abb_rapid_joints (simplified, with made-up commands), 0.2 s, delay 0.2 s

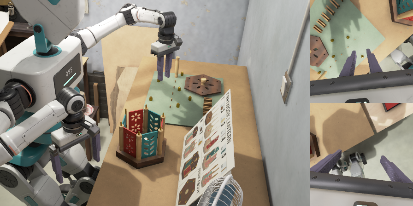R joints 99 74 -75 129 -72 107 -91, 318 -299 147, 0 0 -100, -50 -87 0, 128. L joints 116 57 -97 100 107 -102 13, 443 298 184, 0 -1 -100, -52 -85 1, 33. Torso joints 267. Base. Camera 735 -1008 948, -20 80 -56, 96 27 4
T_ROB_R: MoveAbsJ [99.1,73.7,-74.5,129.4,-72.1,106.6,-91.5], v10, fine, tool0;
T_ROB_R: g_MoveTo 128.0;
T_ROB_L: MoveAbsJ [116.2,56.7,-96.6,99.6,107.1,-102.1,12.6], v10, fine, tool0;
T_ROB_L: g_MoveTo 33.2;
Set_torso [266.9];
Set_base [0.0,0.0,0.0];

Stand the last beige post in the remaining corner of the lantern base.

T_ROB_R: MoveAbsJ [99.2,73.6,-74.5,129.3,-72.1,106.7,-91.4], v10, fine, tool0;
T_ROB_L: MoveAbsJ [114.3,66.5,-95.4,92.9,100.8,-106.2,-11.6], v300, fine, tool0;
